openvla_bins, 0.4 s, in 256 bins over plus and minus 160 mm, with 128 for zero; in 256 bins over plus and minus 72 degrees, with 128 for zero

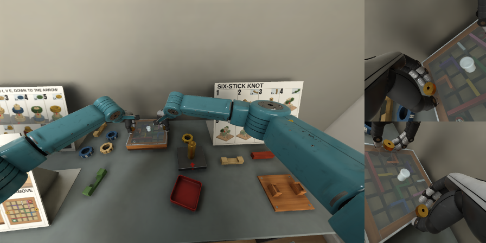R -89 30 636, 1 75 66, -52 -56 65, 32, tips 15 23 124, 24 71 126, 6 71 125. L -259 36 630, 0 76 65, 20 64 -74, 32, tips 15 -23 124, 24 -70 125, 7 -71 125. Base. Head -14 41. Camera 501, 0 -75 -66

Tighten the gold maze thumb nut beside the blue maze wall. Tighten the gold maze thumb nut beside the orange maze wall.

128 128 128 128 81 86 86 128 128 128 128 128 128 128 128 128 128 128 128 128 81 86 87 128 128 128 128 128 128 128 128 128 128 128 128 128 128
